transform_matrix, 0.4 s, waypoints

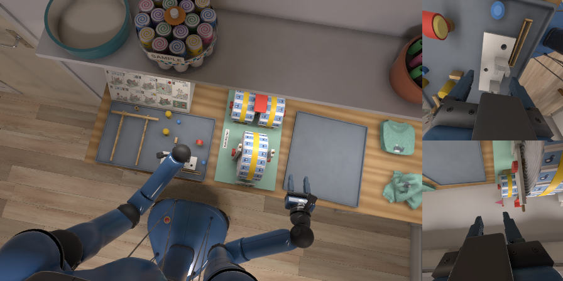R 411 -448 303, 87 -2 -50, -2 100 -8, 46. L 435 52 64, 1 17 -99, -100 1 0, 81. Base. Camera 278 -134 1312, 22 4 -98, 18 -98 0
right matrix: -0.499 -0.025 0.866 0.411 -0.078 0.997 -0.017 -0.448 -0.863 -0.076 -0.499 0.303; gripper: 0.046
left matrix: -0.007 -1.000 0.005 0.435 -0.985 0.008 0.170 0.052 -0.171 -0.004 -0.985 0.064; gripper: 0.081
base: 0.000 0.000 0.000

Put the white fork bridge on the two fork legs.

left matrix: 0.000 -1.000 -0.005 0.436 -0.986 -0.001 0.169 0.057 -0.169 0.005 -0.986 0.025
